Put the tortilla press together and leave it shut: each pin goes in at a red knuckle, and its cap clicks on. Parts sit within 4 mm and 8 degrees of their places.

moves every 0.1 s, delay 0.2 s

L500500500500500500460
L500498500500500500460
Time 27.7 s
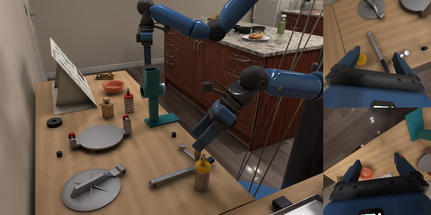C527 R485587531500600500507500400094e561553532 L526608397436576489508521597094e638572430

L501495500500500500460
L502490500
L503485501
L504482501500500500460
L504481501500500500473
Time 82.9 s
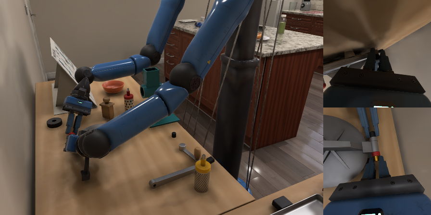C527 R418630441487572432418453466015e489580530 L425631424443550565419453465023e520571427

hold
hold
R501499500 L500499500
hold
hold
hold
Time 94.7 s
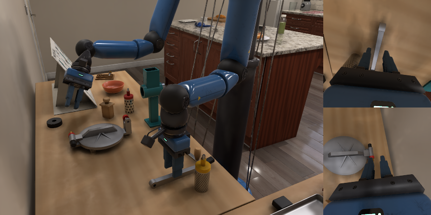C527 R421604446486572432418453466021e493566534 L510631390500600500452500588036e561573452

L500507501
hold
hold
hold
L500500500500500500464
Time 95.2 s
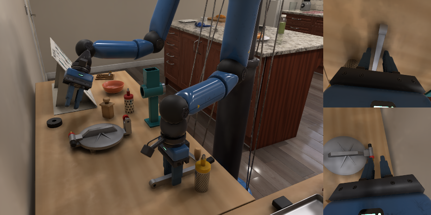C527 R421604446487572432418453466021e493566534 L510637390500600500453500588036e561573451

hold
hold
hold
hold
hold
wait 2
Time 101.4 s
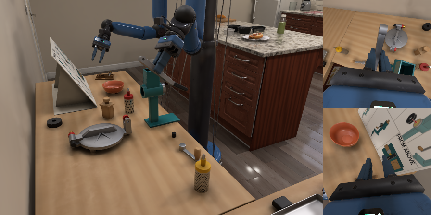C527 R409604593478571433407463492032e498574655 L496573451454570446446526580015e540573549

hold
hold
hold
hold
L500498502
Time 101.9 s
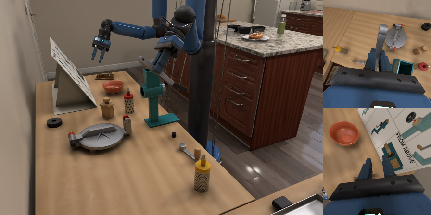C527 R409604594478571433407463492032e497574657 L496574452454571446446526580015e539573551

hold
hold
hold
R502503505501500498500
R503507513501500496500
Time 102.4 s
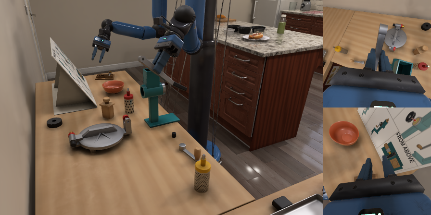C527 R409604594478571433407463492032e497574657 L496574453454571446446526580015e539573551

R506512523502500492500
R509517532504500489500
R510520537505500487500
R511522540505500486500
R510521538505500486500
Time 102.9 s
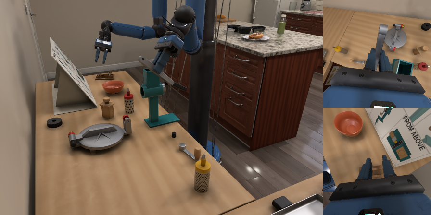C527 R412611605487576437403476490032e497574657 L496574453454571446446526580015e539573551

R509519534504500487500
R507514526503500491500
R505509517503500494500
R503504508
hold
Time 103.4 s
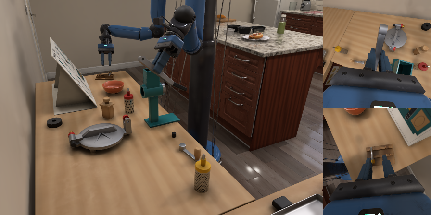C527 R416620623504581442401498490032e494574657 L496574452454571446446526580015e539573551

hold
R500500500
hold
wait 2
R503503501500502500500
R506506500500504500500
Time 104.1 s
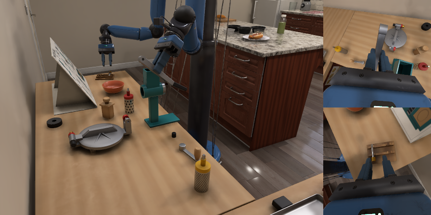C527 R417621624506582443401500490032e493574657 L496574453454571446446526580015e539573551

R509512500500505500500
R510517499500505500500
R507519498500504500500
R503518498
R501514499
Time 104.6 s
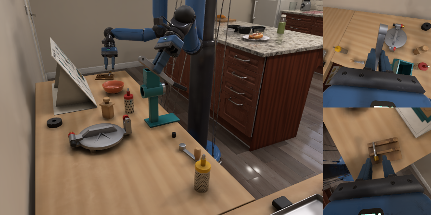C527 R420626624502582443400500497032e498574657 L496574452454571446446526580015e539573551

R500508499
hold
hold
hold
R500500501500500500468
hold
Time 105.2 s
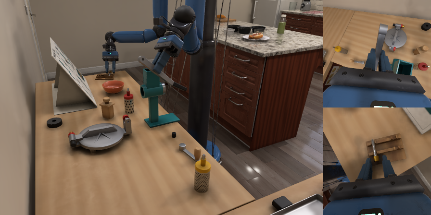C527 R421632623501582443400500498032e499574657 L496574452454571446446526580015e539573551

hold
hold
hold
hold
hold
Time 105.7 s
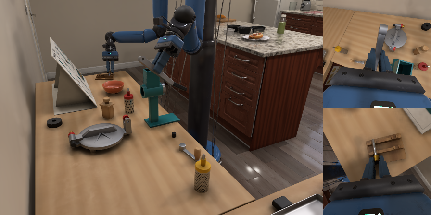C527 R421632623501582443400500498016e499574657 L496574452454571446446526580015e539573551

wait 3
R500495500 L499499500499503499500
R500491500 L497498500498506498500
R501487500 L495498500497510497500
R501484500 L492498500496514496500
R500485500 L491498500496516495500
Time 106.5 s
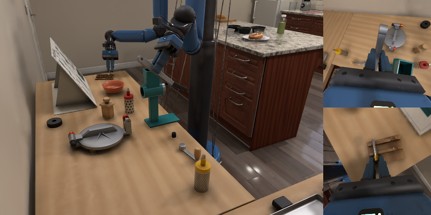C527 R420631623501582443400500498015e499574657 L495574452453570447450528582015e539573550

R500489500 L491498500496516495500
L491498499495517495500
R500498500 L490499500495517495500
L491499500495517495500
L491500500495517495500
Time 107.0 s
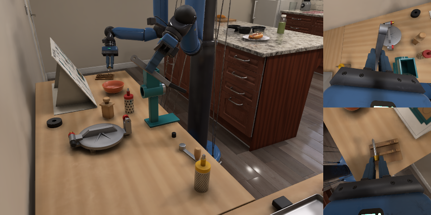C527 R421624623501582443400500498015e500574657 L490573452444571458482539590015e538573544

L491501500495517495500
L491502500495517494500
L492501500495517494500
L492501500495517495500
L492502500495517495500
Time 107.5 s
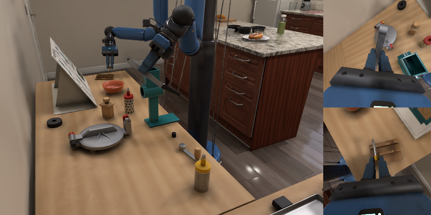C527 R421624623501582443400500498015e500574657 L485574452440573469512547587015e536571537

L492503500495517495500
L492504501495517495500
L492503500495517495500
L492504500495517494500
L492504500495517495500
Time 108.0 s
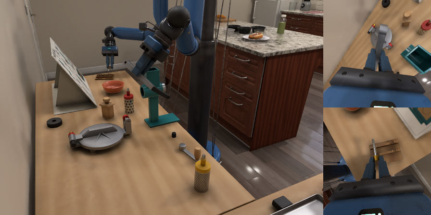C527 R421624623501582443400500498015e500574657 L480577451439578484547552571015e534569530

L493505500495517495500
L493506499495517495500
L493506500495517495500
L493506500494517495500
L493507499494517494500
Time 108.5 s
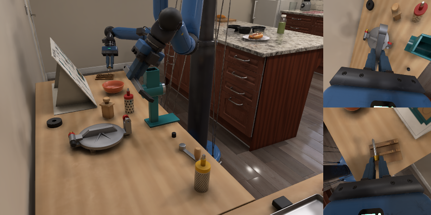C527 R421624623501582443400500498015e500574657 L475580451444582496572551547015e530566523

R500500501 L493508499495517494500
L493507499495516495500
L493508500495516495500
L493508499495517495500
L494509499495517495500
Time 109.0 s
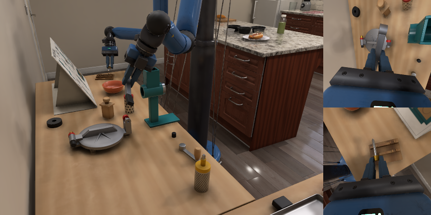C527 R421624623501582443400500498015e500574657 L471585450453588505587546516015e526563518

L494509499494517495500
L494510499494517495500
L493510498495517495500
L493510498495517495500
L494511498494517495500
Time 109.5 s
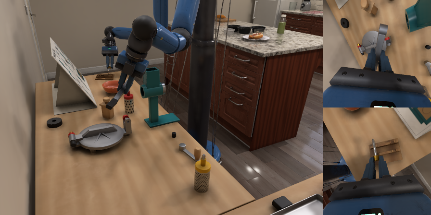C527 R421624623501582443400500498015e500574657 L467591450464593511591537482015e521559514

L494511498494517495500
L494512498495517495500
L493512498495517495500
L493513498494516495500
L493513498494517495500
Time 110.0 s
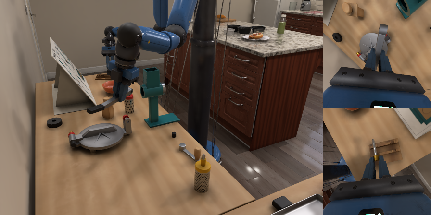C527 R421624623501582443400500498015e500574657 L463598448478597512582525449015e515556511

L494513498495517495500
L493513498495517496500
L493514497495517496500
L494514497495517495500
L494514497495516495500
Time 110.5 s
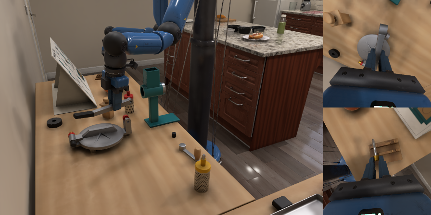C527 R421624623501582443400500498015e500574657 L459606447491599508563512423015e509553510

L494513497495515496500
L495510499496511497500
L497505499497507499500
L499501499
hold
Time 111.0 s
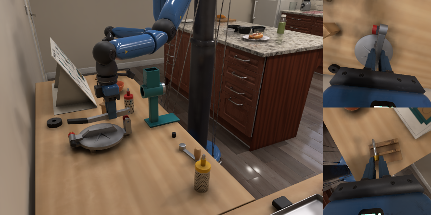C527 R421624623501582443400500498015e500574657 L456614446500600501541501409015e504549509

L500499501500500500500
hold
hold
L500498500
hold
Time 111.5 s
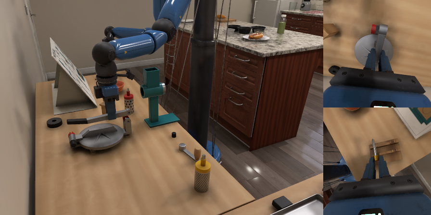C527 R421624623501582443400500498015e500574657 L456614445501600501540500408015e504549509

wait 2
L499499501
L497499502499500501500
L496499502
L496500502
L497500501
L498500501
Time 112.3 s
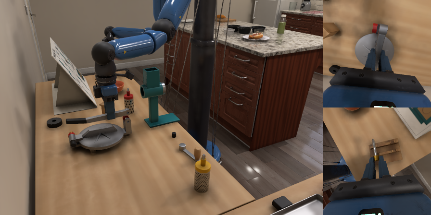C527 R421624623501582443400500498015e500574657 L455614446500600500540500408015e503550510

hold
hold
hold
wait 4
L501501500
L501503500
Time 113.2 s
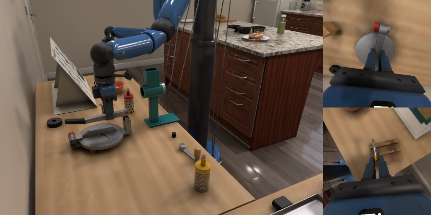C527 R421624623501582443400500498015e500574657 L454615446500600500540500408015e503549509

L501503500500501501500
L500503500
L500503501
L500502501
hold
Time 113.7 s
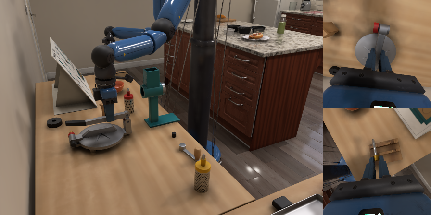C527 R421624623501582443400500498015e500574657 L454617446500600500539500408015e503549509

L500502502
hold
L500503502
L500507501
L500510501
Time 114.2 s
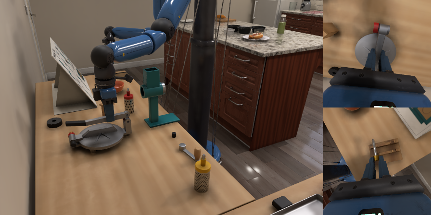C527 R421624623501582443400500498015e500574657 L454617446500600500539500408015e503549509

L500512501
L501511499
L500506499
L501505501
hold
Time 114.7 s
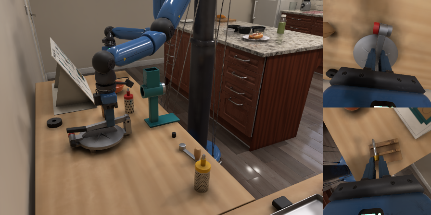C527 R421624623501582443400500498015e500574657 L454622446499600500539500408015e503549509

hold
hold
hold
hold
hold
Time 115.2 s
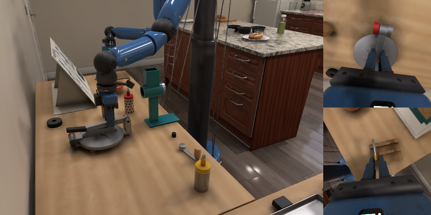C527 R421624623501582443400500498015e500574657 L454622446497600499539500408015e503549509

L501504501
hold
L501504501
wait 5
L500500499500500500500
hold
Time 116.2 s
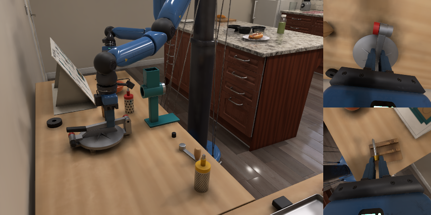C527 R421624623501582443400500498015e500574657 L454623446497600499539500408015e503549509

hold
L500499500
hold
L500499500500500501500
hold
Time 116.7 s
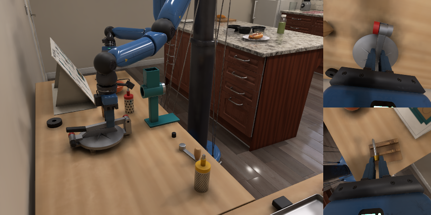C527 R421624623501582443400500498015e500574657 L454623446497600499539500408015e503549509

L500499500500500500500
hold
L500499500500500500511
hold
hold
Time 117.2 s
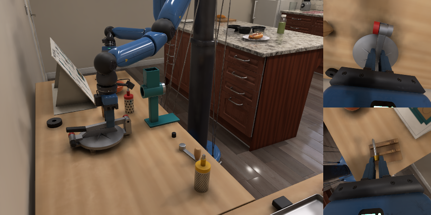C527 R421624623501582443400500498015e500574657 L454623446497600499539500408015e503549509

hold
L501500500
hold
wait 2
R499497494499500502500 L501498502501500498508
R499494486498500504500 L502495503501500497500
